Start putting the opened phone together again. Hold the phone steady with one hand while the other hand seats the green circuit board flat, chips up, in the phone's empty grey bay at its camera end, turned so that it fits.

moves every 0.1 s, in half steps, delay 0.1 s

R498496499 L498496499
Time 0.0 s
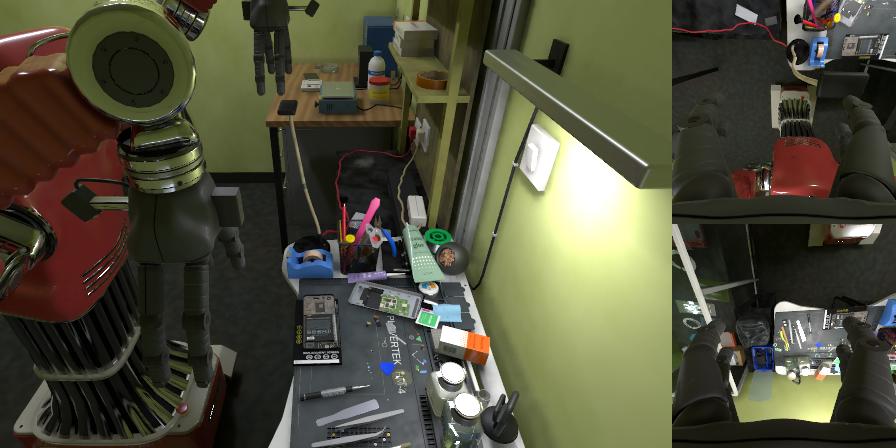C535 R464575323500600500500500600126t518426647i518574647m482574647r482426647e393554303 L466555458500600500500500400126t518574647i518426647m482426647r482574647e409531506

R501500502t500504500i500496500m500496500r500504500 L496494499
R506506510501500498500t500507500i500493500m500493500r500507500 L492492498501500498500
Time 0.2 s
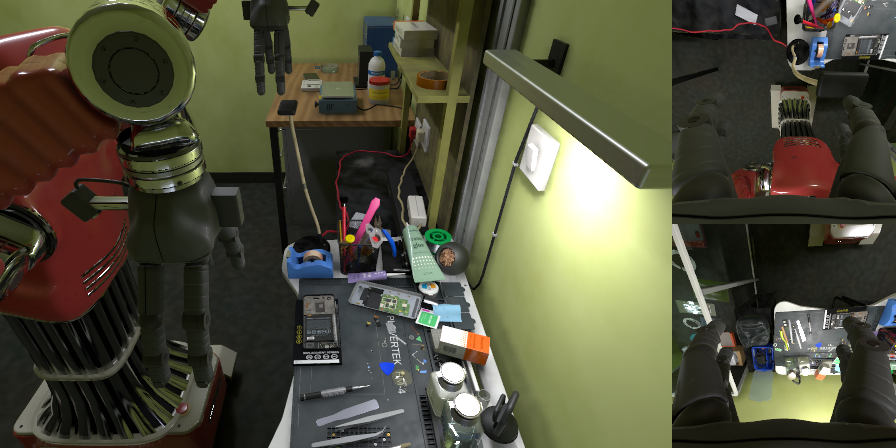C535 R464575323500600500500500600126t518427647i518573647m482573647r482427647e394554303 L466555458500600500501500400126t518574647i518426647m482426647r482574647e409531505

R516514519499502496500t500510500i500490500m500490500r500510500 L485486494499500496500
R524522527499504496500t500510500i500490500m500490500r500510500 L475478491498500491500
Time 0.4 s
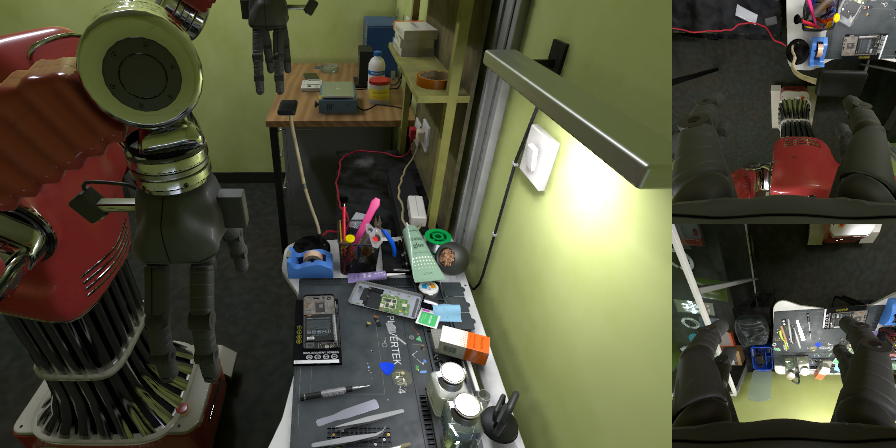C535 R465577325501600500500500600117t518433647i518567647m482567647r482433647e394554303 L465554457501600500501500400126t518574647i518426647m482426647r482574647e408530506

R532528536499504496500t500509500i500490500m500490500r500510500 L466476480499502489500
R536534543500504494500t500507500i500489500m500489500r500511500 L457480469499502487500
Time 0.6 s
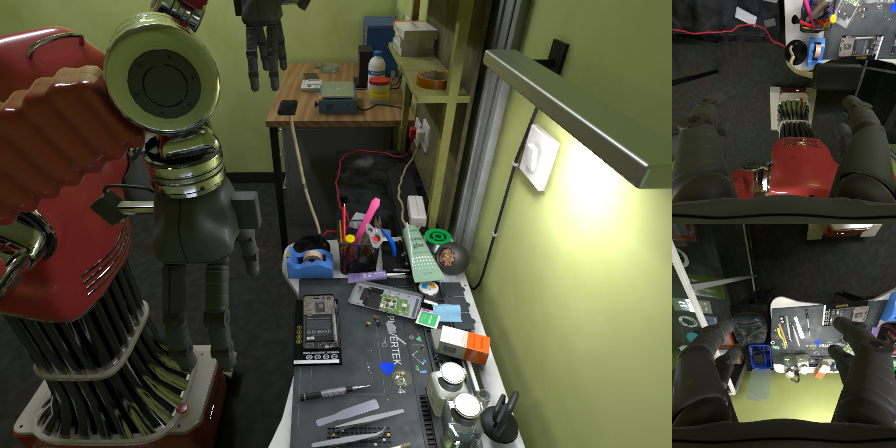C535 R469580328502600499502501600105t518440647i518560647m482560647r482440647e396554304 L462552456505600499500499400126t518574647i518426647m482426647r482574647e405528507

R538536544500504492500t500505500i500489500m500489500r500511500 L455500454498502483500e481492517
R538538544500504492500t500505500i500489500m500489500r500511500 L457522445497502481500e497504526
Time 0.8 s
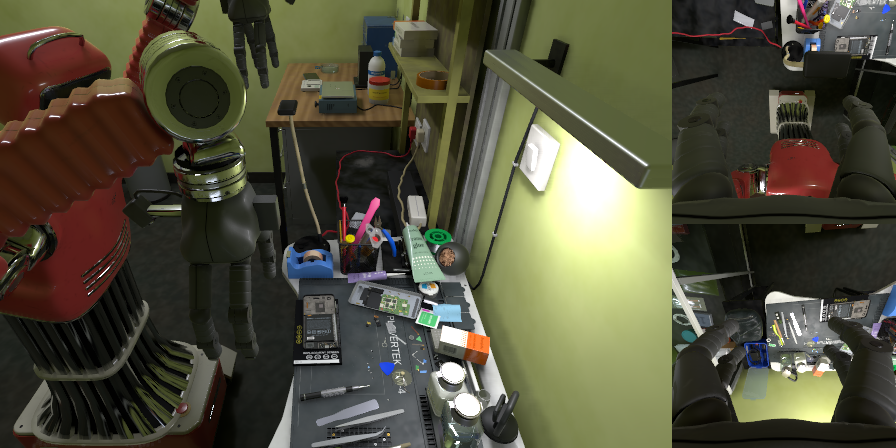C535 R473584333505600499503501600094t518443647i518554647m482554647r482446647e399555305 L457551451511599499499499400126t518574647i518426647m482426647r482574647e402527508

R540538544500504492500t500506500i500489500m500489500r500511500 L468542441497502481500e514516523
R540538544500506494500t500507500i500489500m500489500r500511500e532512513 L477554442497502481500e526522518
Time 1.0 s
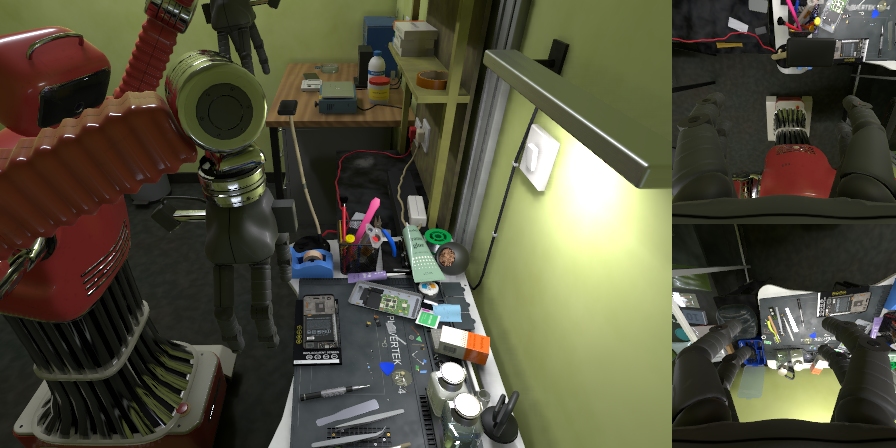C535 R477588337508600499505501600085t518447647i518547647m482547647r482453647e401555307 L454556445518598498499498400126t518574647i518426647m482426647r482574647e403528511

R538538544500506494500t500508500i500489500m500489500r500511500e534518512 L485562442498502479500e534528512
R540536544500504492500t500509500i500489500m500489500r500511500 L490564445498502479500e540530507
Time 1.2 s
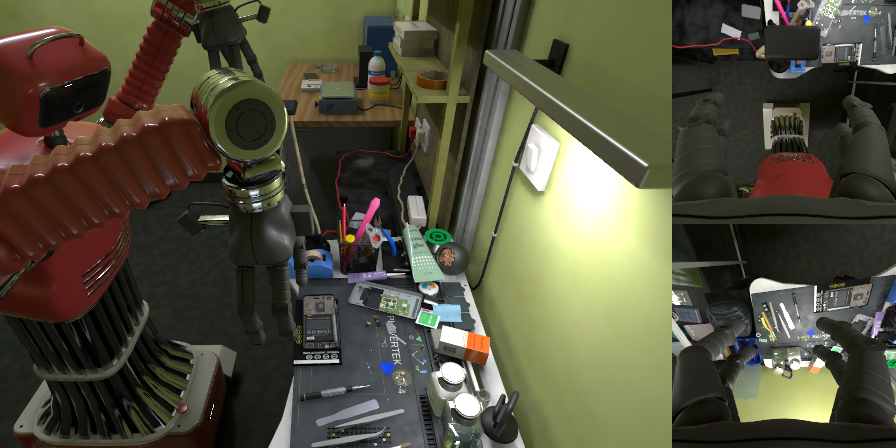C535 R482593342510600498507501600074t518451647i518541647m482541647r482459647e405557308 L453562439526597498498498400126t518574647i518426647m482426647r482574647e407531512

R540538544500504492500t500509500i500488500m500488500r500512500 L494566446498504479500e546534500
R538536544498504491500t500509500i500488500m500488500r500512500 L498566448495504480500e550538493
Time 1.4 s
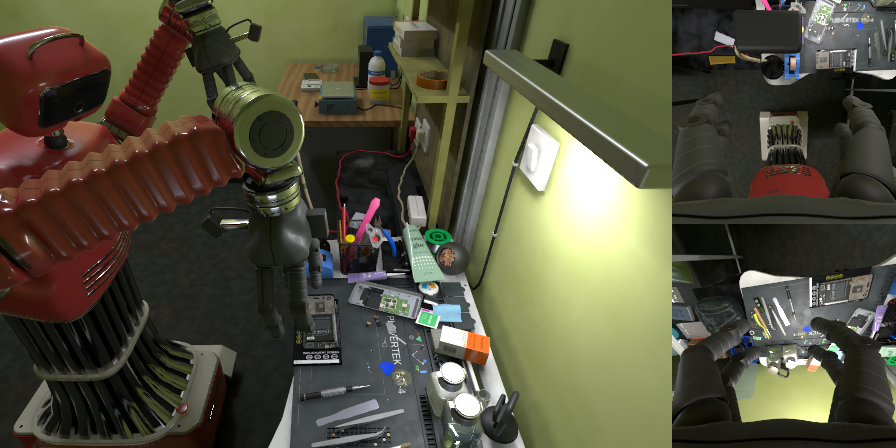C535 R486597347512599498508501600061t518457647i518535647m482535647r482465647e408557310 L452569433533594497496498400126t518574647i518426647m482426647r482574647e411534512

R538538544498504491500t500509500i500488500m500488500r500512500 L499568450495502480500e549540487
R540538544500504492500t500510500i500494500m500494500r500506500 L503568451498502479500e539530480
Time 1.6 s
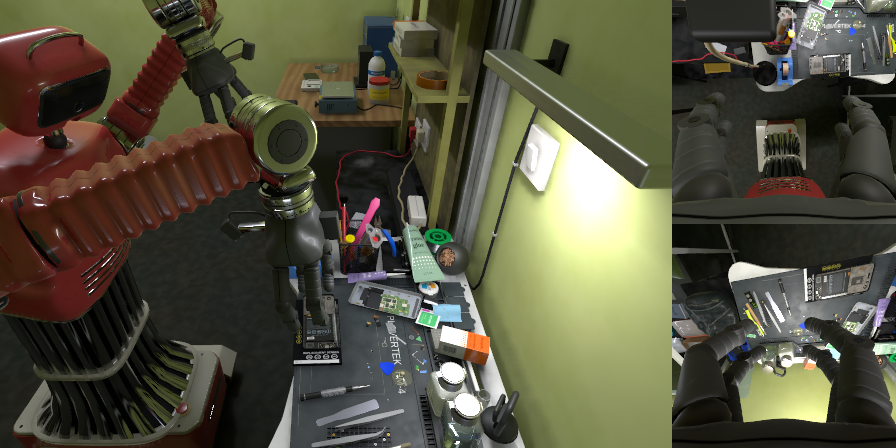C535 R490601351515599497510501599049t518462647i518527647m482527647r482473647e412558313 L453577428540592495495496400126t518574647i518426647m482426647r482574647e417539510

R540536542500506494500t500510500i500494500m500494500r500506500 L506566450498502479500
R538536544500506494500t500511500 L506568450498504479500
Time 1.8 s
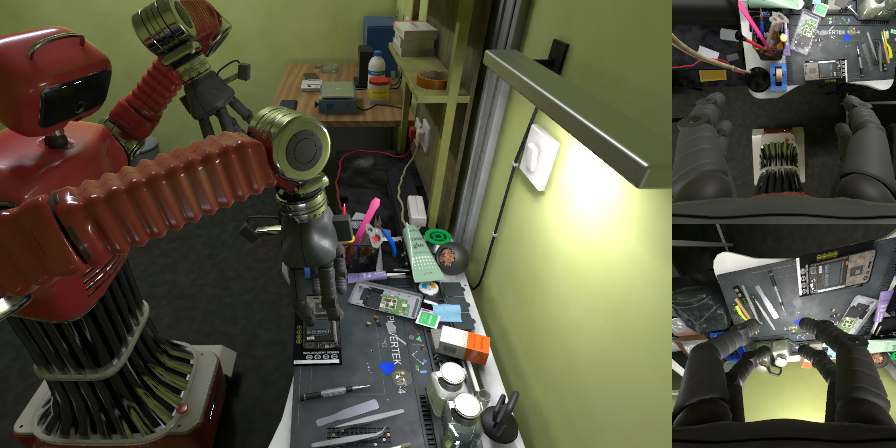C535 R495605356517598497512501599039t518469647i518524647m482524647r482476647e415558316 L454584423547588494494496400126t518574647i518426647m482426647r482574647e419540507

R539538546500504492500t500506500 L510570451498502479500
R540538544500504492500t500506500 L511568451498502479500
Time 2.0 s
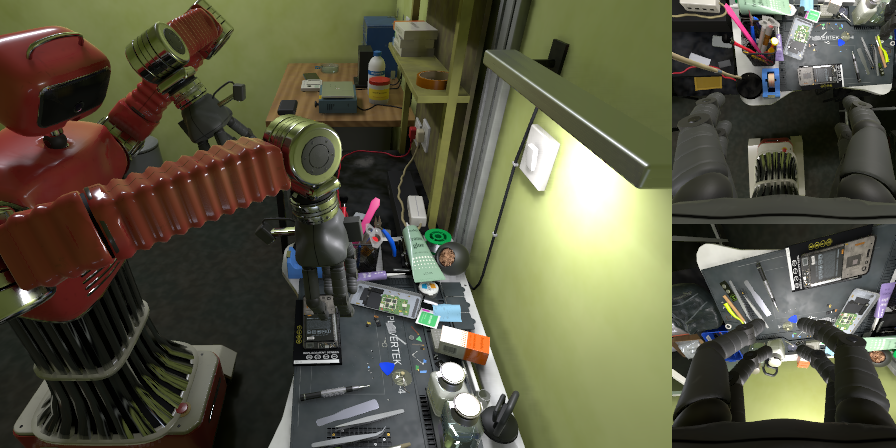C535 R499610360519598496514501599031t518475647i518522647m482522647r482478647e419559319 L455591417553584493493496400126t518574647i518426647m482426647r482574647e421541504

R540538544500504492500t500503499i500495499m500495499r500505499 L512566449498502479500
R538536544500504492500t500508497i500489496m500489496r500511496 L515564452497504481500
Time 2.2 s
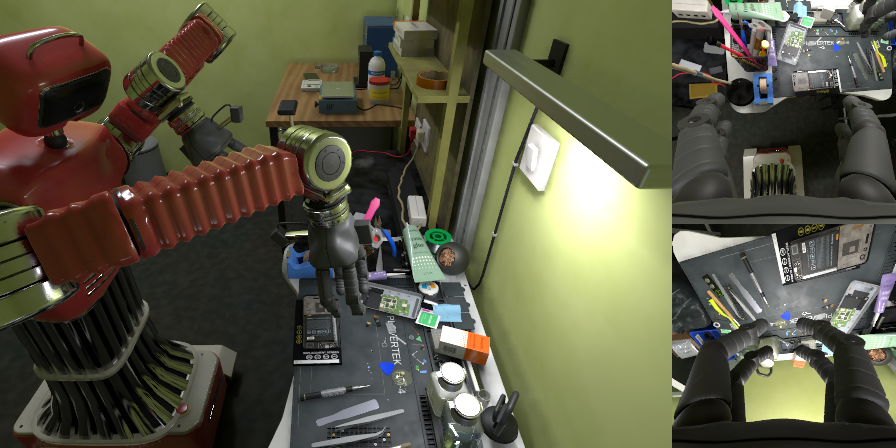C535 R504614365522598496515501599028t518477647i518521647m482521647r482479647e422560322 L457598412560580492492496400126t518574647i518426647m482426647r482574647e423542498

R540538544498504491500t500502500i500500499m500500499r500500499 L518566449498504479500e514512442
R540538542498506493500i500503501m500503501r500497501 L520564450498502479500e511512437
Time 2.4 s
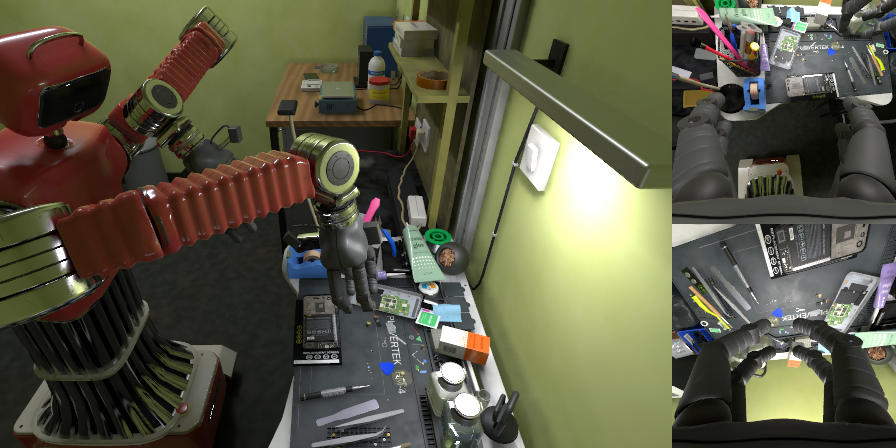C535 R508618369524597495517501599018t518481645i518515645m482515645r482485645e426562326 L459605407565575490491495401126t518574647i518426647m482426647r482574647e425544493

R540536544500506494500i500506502m500506502r500494502 L521562448498502479500
R538536544500504492500 L523560448496502478500
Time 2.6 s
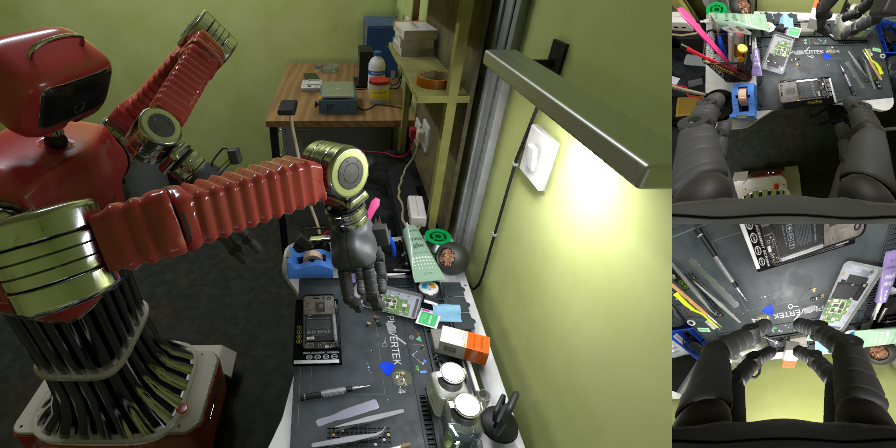C535 R512622374526596494519501598025t518479647i518520646m482520646r482480646e429564331 L461612401571570490490496401126t518574647i518426647m482426647r482574647e426545485

R538536544500504492500 L528560445496504478500
R536532541500504492500 L530558446498504479500
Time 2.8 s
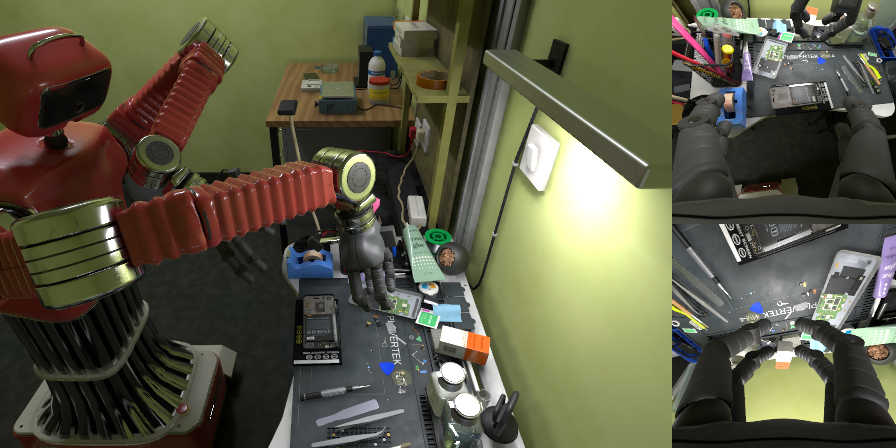C535 R517627379529596494521500598025t518479647i518521647m482521647r482479647e432566335 L465619396576564488488495401126t518574647i518426647m482426647r482574647e428549478

R532528536500504494500 L530550450497502481500
R528524533500504494500 L527542456499502481500
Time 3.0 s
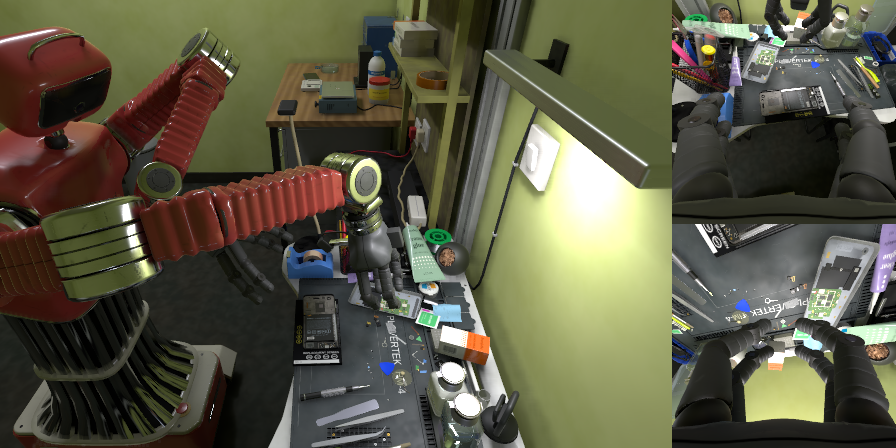C535 R520630383530595493522500598026t518479647i518521647m482521647r482479647e435568340 L468625390580559487487495401126t518574647i518426647m482426647r482574647e429553471

R527520530500504494500 L523532463498502485500
R525520530500504494500 L519524468497502487500
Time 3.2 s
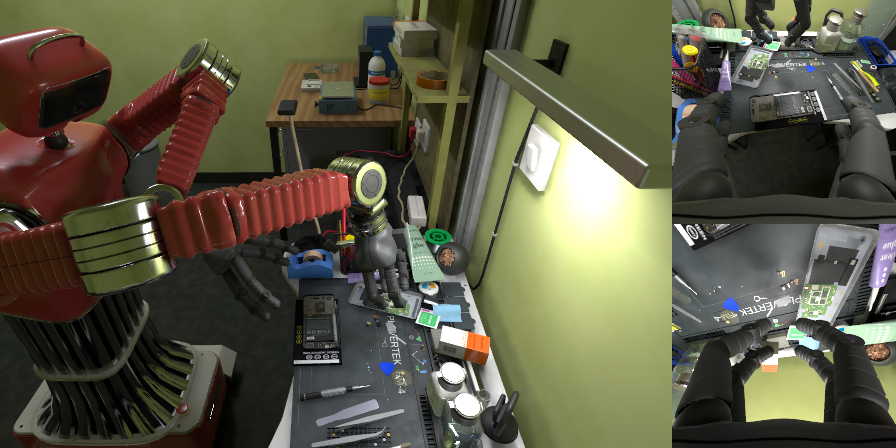C535 R523633386532594492523500597026t518479647i518521647m482521647r482479647e437570343 L471628386583554486486496401126t518574647i518426647m482426647r482574647e430556465

R524520527500504494500 L517514478
R525518530500502494500 L510508486500500494500e499510481
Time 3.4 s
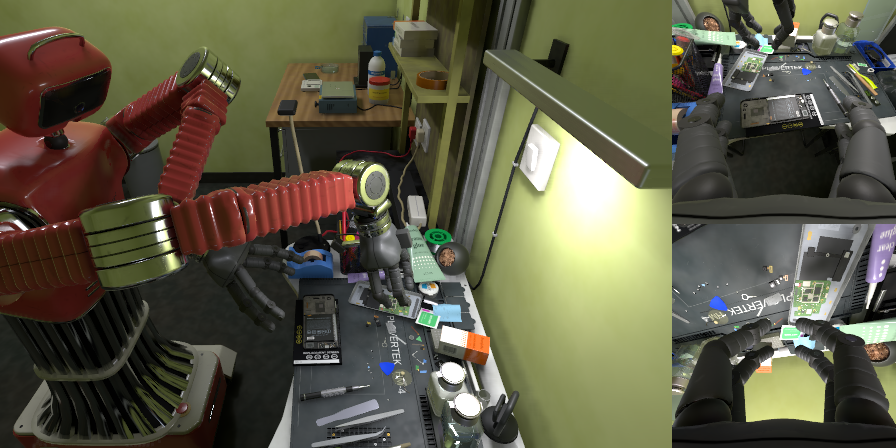C535 R526635389534594492525499597026t518479647i518521647m482521647r482479647e439571347 L473630383585551485486495401126t518574647i518426647m482426647r482574647e430558462

R524516527499502496500 L504502495e497502489
R520514524499504496500 L499500498e497498495
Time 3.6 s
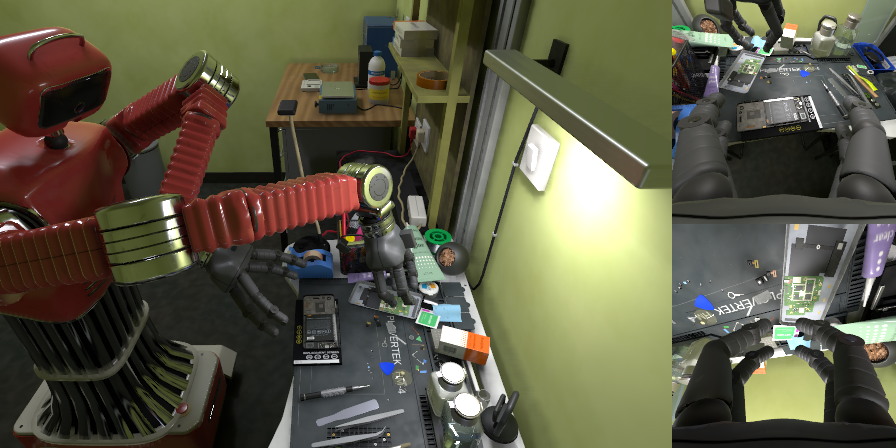C535 R529637392535593491526499597026t518479647i518521647m482521647r482479647e440573351 L474631383586550486486496401126t518574647i518426647m482426647r482574647e430559461

R516512519499504496500
R511506513
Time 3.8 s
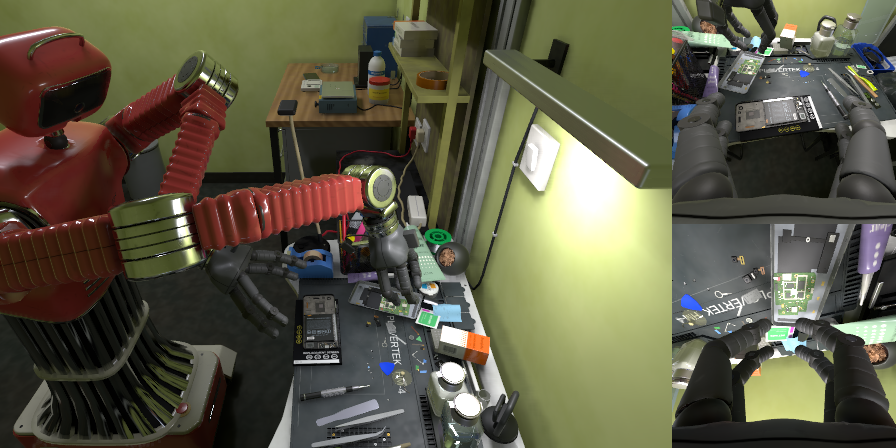C535 R531639394536593490527499596026t518479647i518521647m482521647r482479647e442575354 L474631382586550486486495401126t518574647i518426647m482426647r482574647e430559461

R504502507
R501500502501500498500
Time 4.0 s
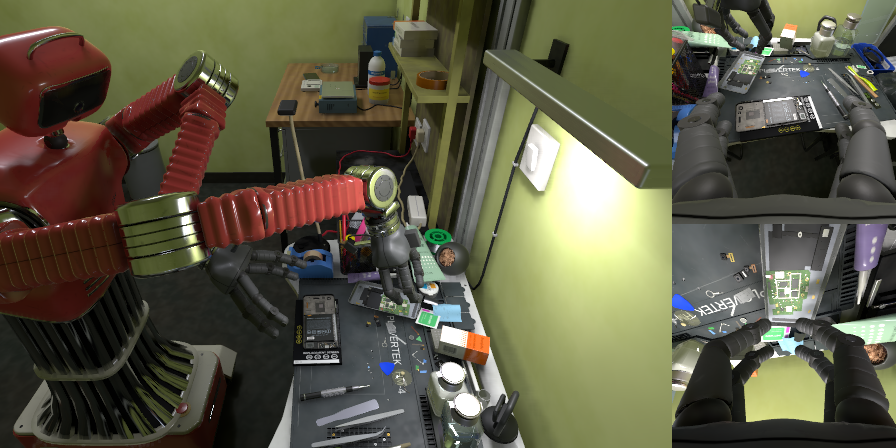C535 R532640395537593490527499596026t518479647i518521647m482521647r482479647e442575355 L474631382586550486486495401126t518574647i518426647m482426647r482574647e430559461

hold
hold
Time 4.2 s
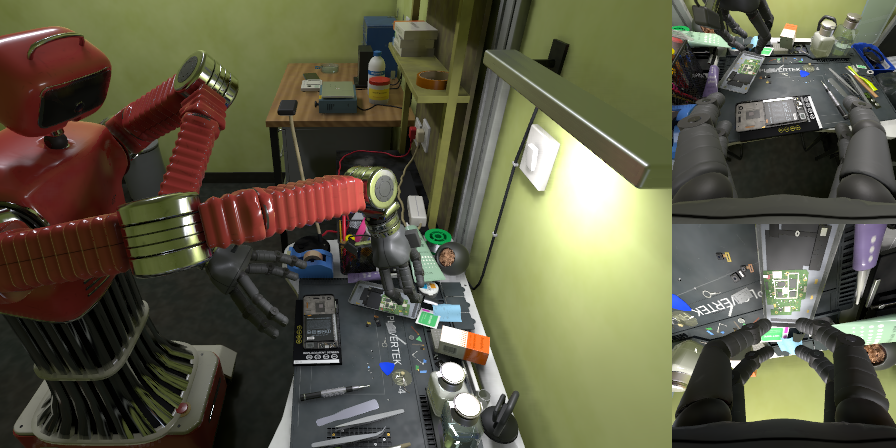C535 R532640395537592490527499596026t518479647i518521647m482521647r482479647e442575355 L474631382586550486486495401126t518574647i518426647m482426647r482574647e430559461

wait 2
L498496499
R496492499 L498494499
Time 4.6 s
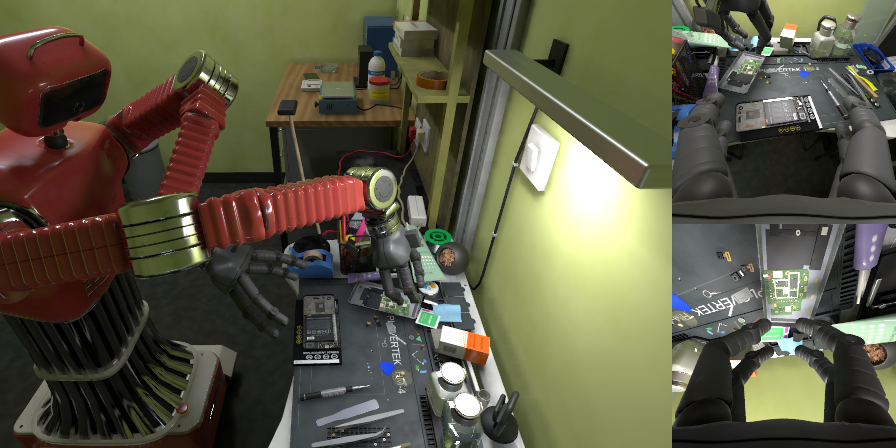C535 R532640395537592490527499596026t518479647i518521647m482521647r482479647e442575355 L474631382586550486486495401126t518574647i518426647m482426647r482574647e430559461

hold
L498494501
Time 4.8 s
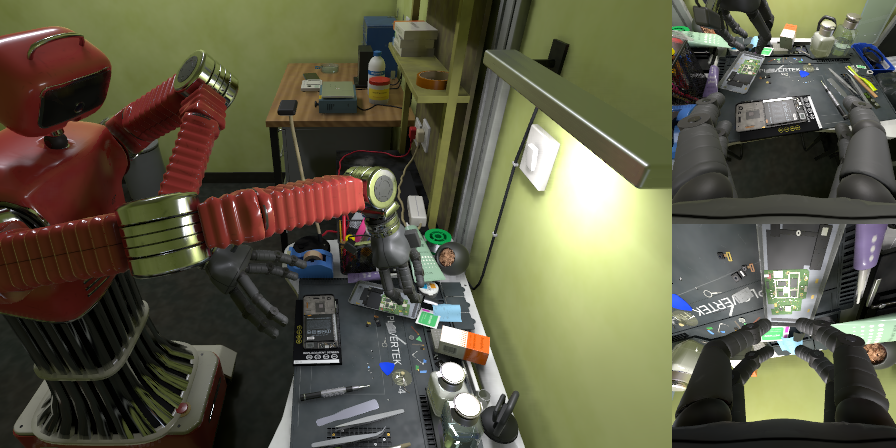C535 R532639394537592490527499596026t518479647i518521647m482521647r482479647e442575354 L474631382586550486486495401126t518574647i518426647m482426647r482574647e430558461

hold
hold
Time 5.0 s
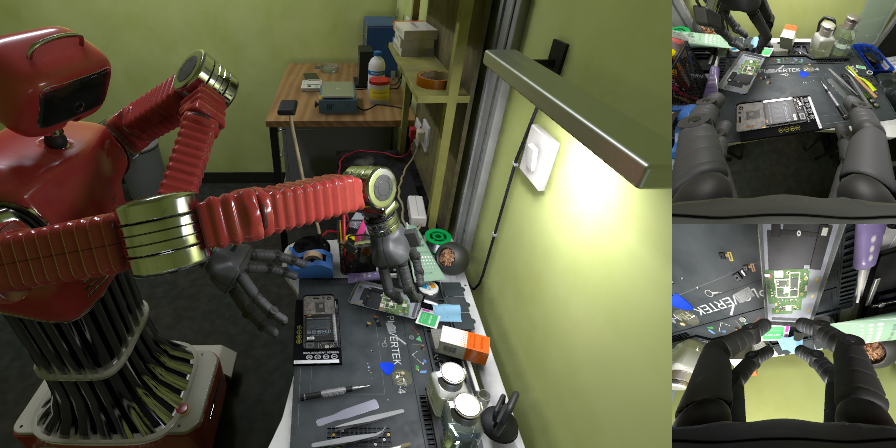C535 R532639394537592490527499596026t518479647i518521647m482521647r482479647e442575354 L474630383586550486486495401126t518574647i518426647m482426647r482574647e430558461

Lt500499501i500501500m500501500r500499500
Lt500479508i500508504m500508504r500492504
Lt500446510i500530510m500530510r500470510
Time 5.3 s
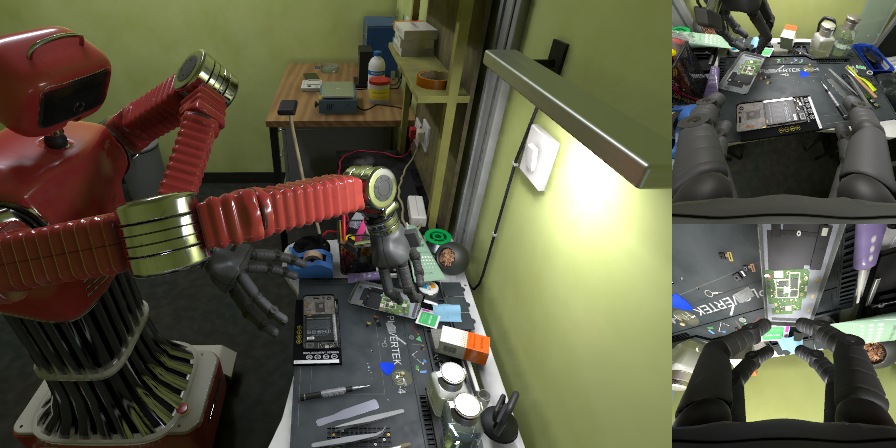C535 R532639394537592490527499596026t518479647i518521647m482521647r482479647e442575354 L474630383586550486486495401126t518570649i518428647m482428647r482573647e430558461

Lt500418500i500555509m500555509r500445509
Lt500406476i500554506m500554506r500446506
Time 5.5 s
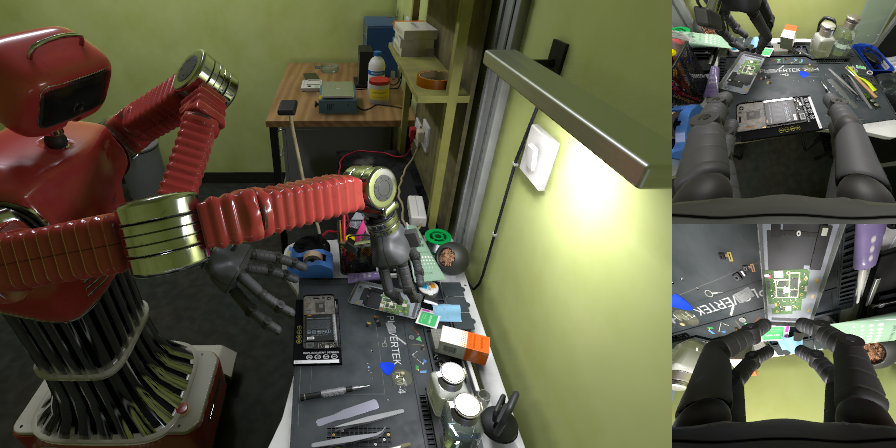C535 R532639394537592490527499596026t518479647i518521647m482521647r482479647e442575354 L474630383586550486486495401059t518525657i518450655m482450655r482550655e430558461

Li500536501m500536501r500464501
Lt500466480
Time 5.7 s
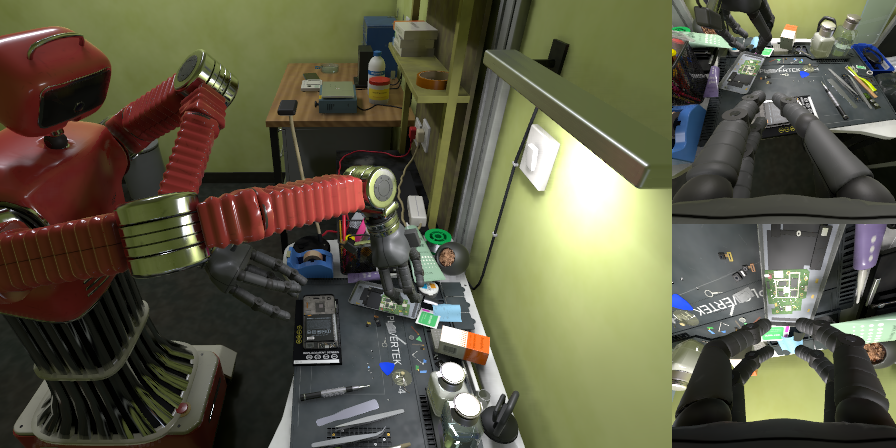C535 R532639394537592490527499596026t518479647i518521647m482521647r482479647e442575355 L474630383586550486486495401000t518479645i518470658m482480657r482520657e430558461

Li500515499m500510498r500490498
Lt500483487i500516499r500493499
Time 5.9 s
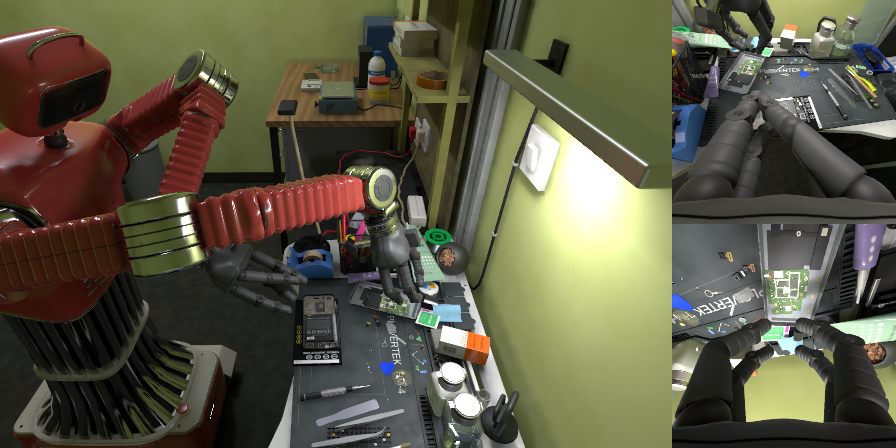C535 R532639394537592490527499596026t518479647i518521647m482521647r482479647e442575355 L474630383586550486486495401000t518477644i518467658m482486656r482514656e430558461

R499500502 Lt500486489i500517499m500505499
R503514505499500498500 Lt500487488i500516499
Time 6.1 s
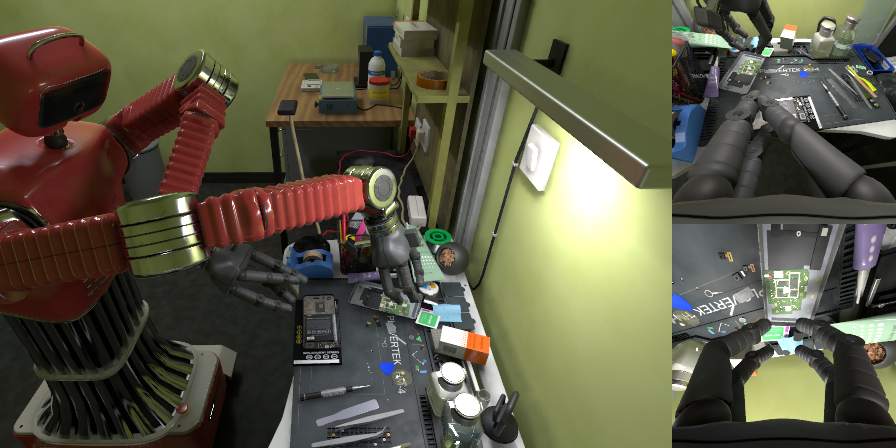C535 R532639395537592491527499596026t518479647i518521647m482521647r482479647e442575355 L474630383586550486486495401000t518476643i518466658m482490655r482510656e430558461

R506526508 L498498499t500486487i500517499
R507532506501500498500 Lt500485486i500515499
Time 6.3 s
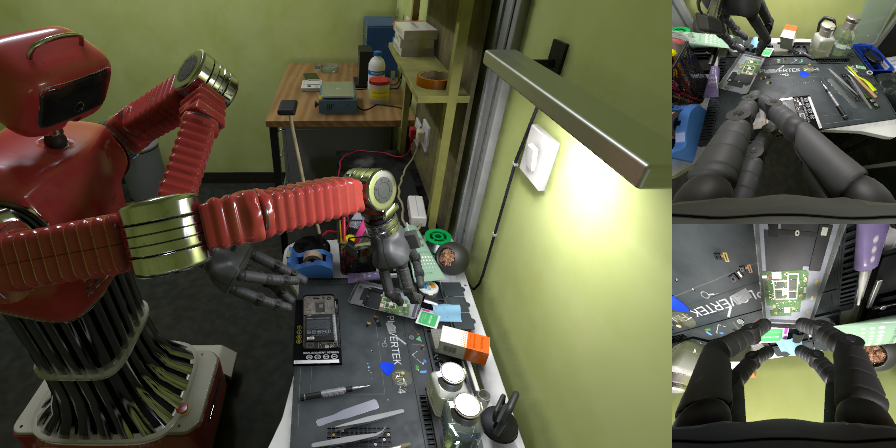C535 R532642395538592490527499596026t518479647i518521647m482521647r482479647e442577356 L473631382586550486486495401000t518477643i518468658m482491655r482509656e430558461

R505526504 Lt500484485i500515499
R502520501501502498500 Lt500484485i500514500
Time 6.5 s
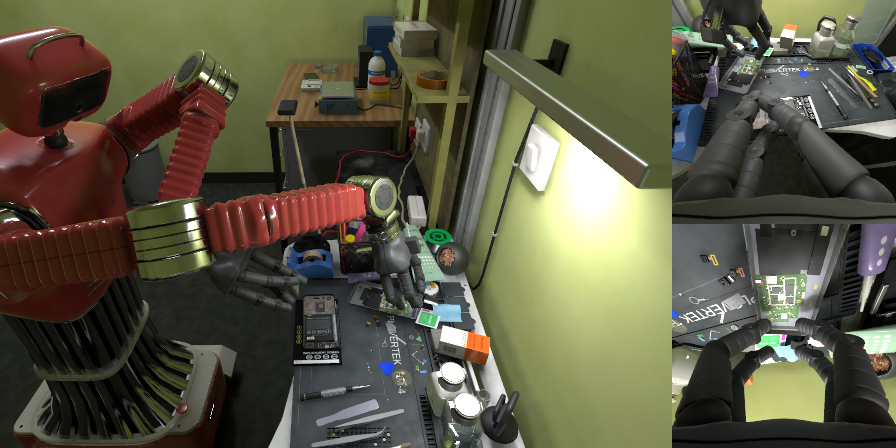C535 R533646396538592490527499596026t518479647i518521647m482521647r482479647e443579356 L473631382586550486486495401000t518477642i518467658m482491655r482509656e430558461

R499512502 Lt500486486i500515499
R498508501 Lt500488487
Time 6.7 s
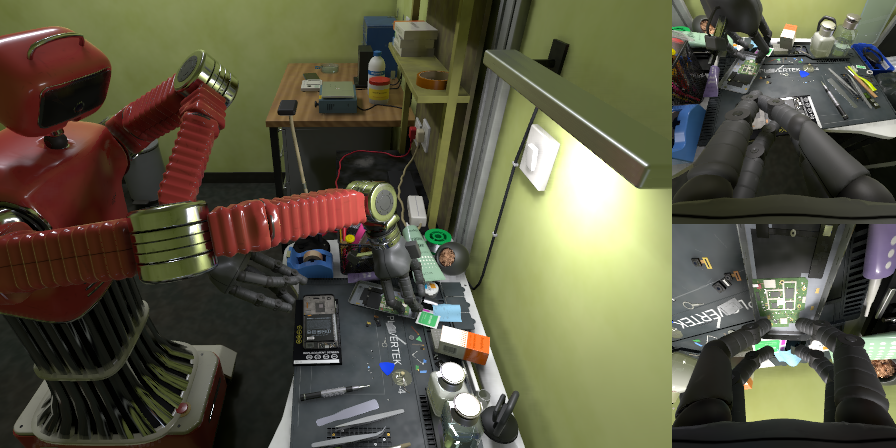C535 R533647396539592490528498596025t518479647i518520646m482521647r482479647e443579356 L473631382586550486486495401000t518476642i518466658m482491655r482509656e430558461

R498508499 Lt500486485i500513500
Lt500486486i500514500
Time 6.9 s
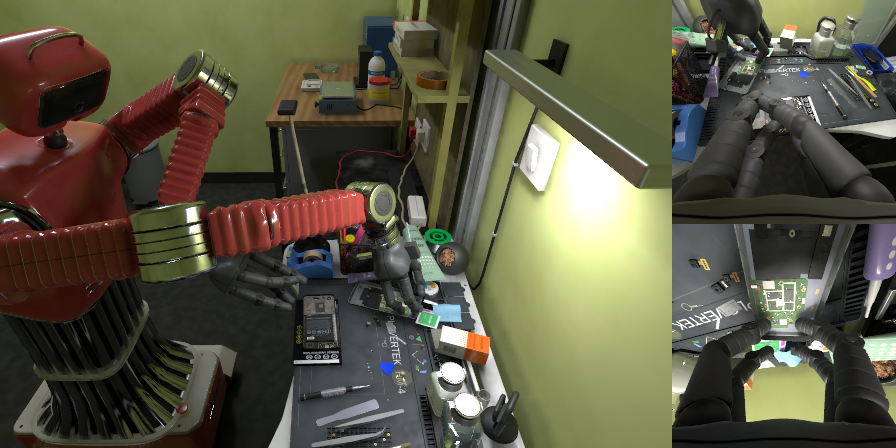C535 R533647396539591490528498596025t518479647i518520646m482521647r482479647e443579356 L473630382586550486486495401000t518477641i518468658m482491655r482509656e430558461

Lt500488487i500512500
Lt500487486i500513500
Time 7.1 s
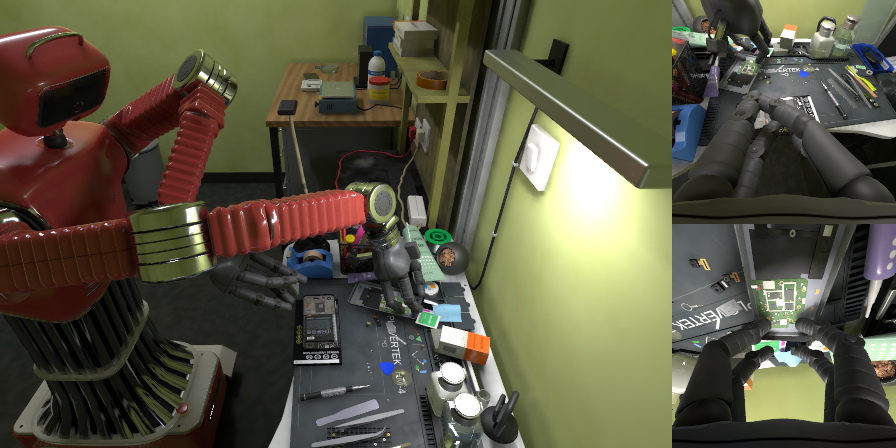C535 R533647396539591490528498596025t518479647i518521646m482521647r482479647e443579356 L473631382586550486486495401000t518478641i518467658m482491655r482509656e430558461

Lt500486486i500511500
Rt500502500i500499501m500498500r500502500 Lt500488489i500510500
Rt500505500i500496500m500495500r500505500 Lt500488488
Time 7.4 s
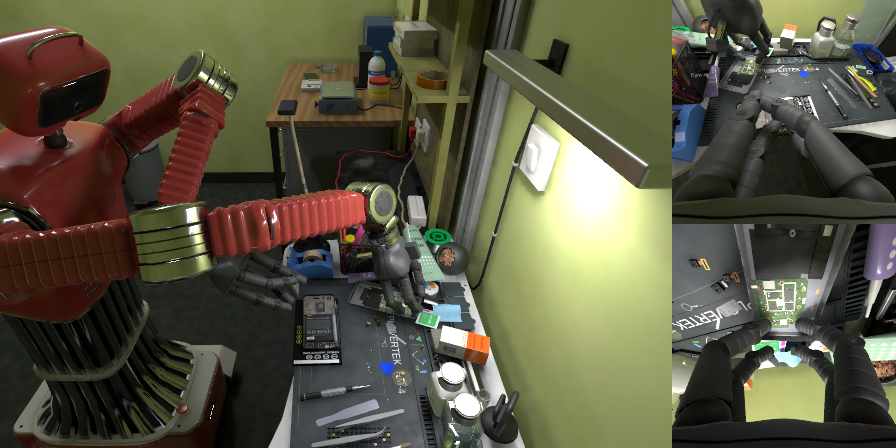C535 R533647396539592490528498596025t518479647i518521646m482521647r482479647e443580356 L473631382586550486486495401000t518478641i518467658m482491655r482509656e430558461

Lt500488489i500509500
Rt500505500i500495500m500495500r500505500 Lt500489490
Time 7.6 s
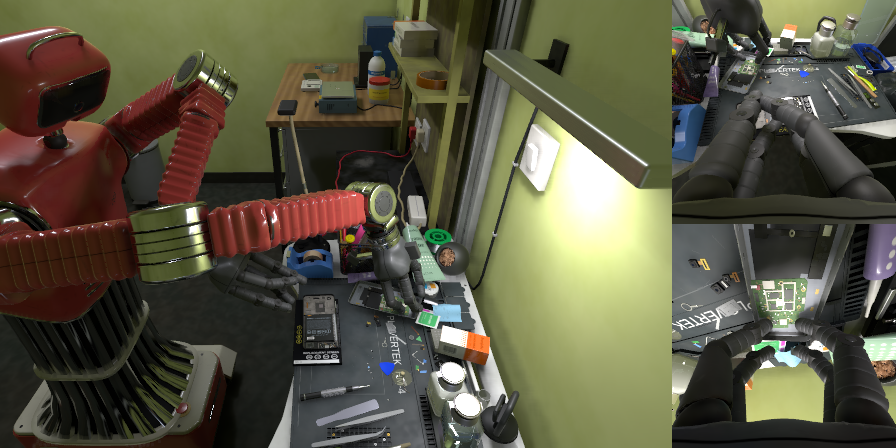C535 R533647396539592490528498596020t518482647i518519646m482517647r482483647e443580356 L473631382586550486486495401000t518479641i518467658m482491655r482509656e430558461

R498508499i500499500m500495500r500505500 Lt500489489
Rt500503499i500497499m500496499r500504499 Lt500490490
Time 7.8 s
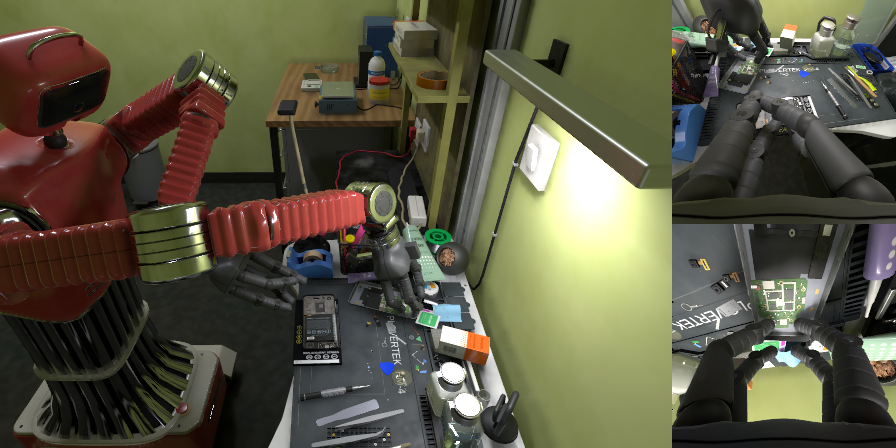C535 R533647396539592490528498596020t518483647i518519647m482515647r482485647e443580356 L473631382586550486486495401000t518479641i518467658m482491655r482509656e430558461

Rt500508497i500489496m500490496r500510496 Lt500489490i500508500
Rt500513494i500481493m500484492r500516492 Lt500487489
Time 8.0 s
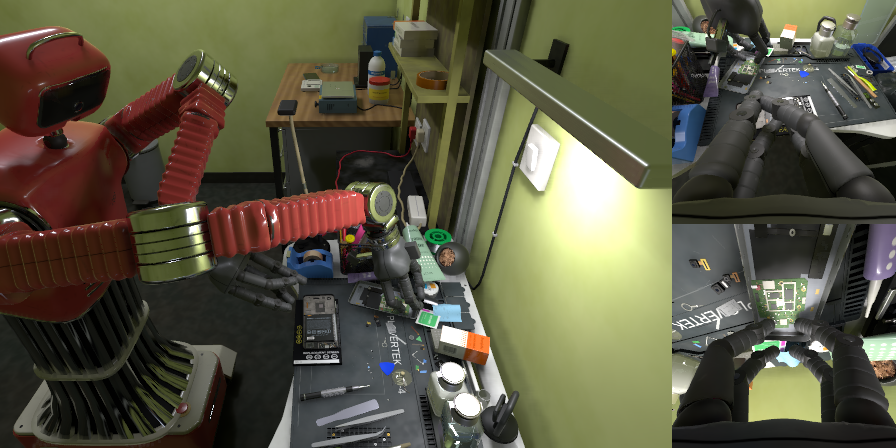C535 R533647396539592490528498596020t518483647i518519646m482511646r482489646e443580356 L473631382586550486486495401000t518479640i518468658m482491655r482509656e430558461

Rt500514494i500479492m500485492r500515492 Lt500488490i500508499
R498502499m500490495r500510495 Lt500486488
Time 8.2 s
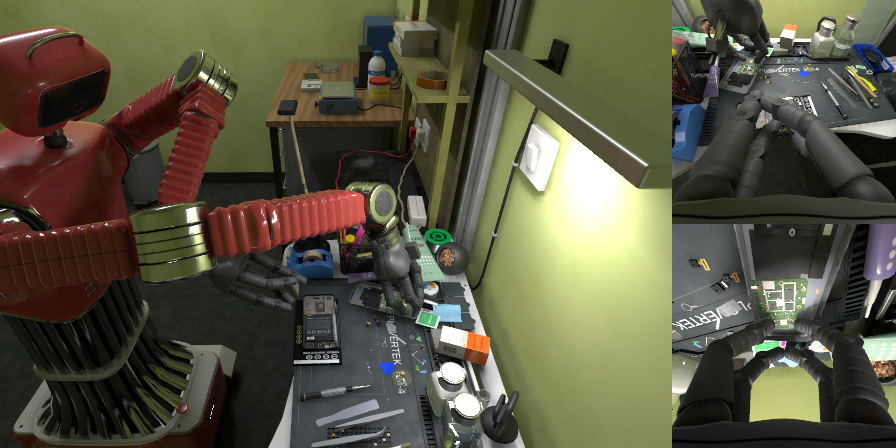C535 R533647396539592490528498596020t518483647i518519646m482506643r482494643e443580356 L473631382586550486486495401000t518479640i518467658m482491655r482509656e430558461

R498496499 Lt500490492
R498486499 Lt500489490i500510499
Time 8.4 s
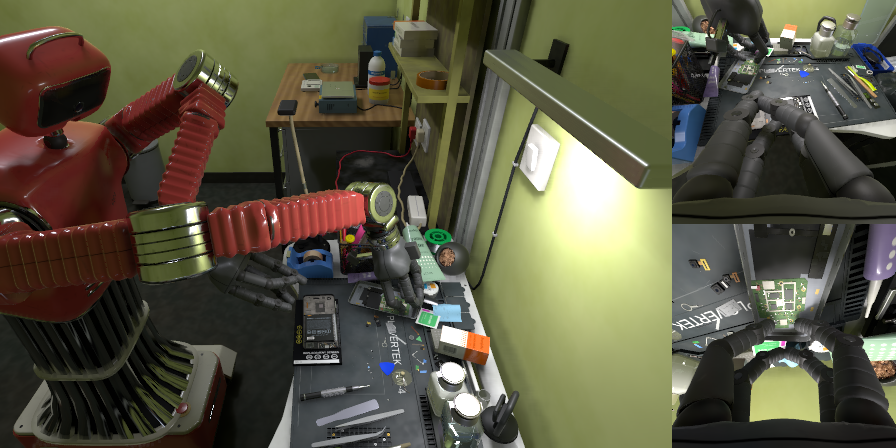C535 R533647396539592490528498596020t518483647i518519646m482506643r482494643e443579356 L474631382586550486486495401000t518477639i518468657m482491655r482509656e430558461

R498474501 Lt500490491i500511499
R498466501t501510496i500485495m500497499r500503499 Lt500491492
